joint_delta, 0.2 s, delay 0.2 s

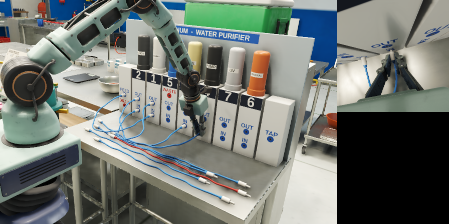R joints 21 49 8 95 6 12 -23, 658 -143 61, 42 0 -91, 0 -100 0, 13. Torso joints 439. Base. Camera -316 -682 563, 76 55 -36, 60 -80 5

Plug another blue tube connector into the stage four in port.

R498515506471501486499487 B500500500
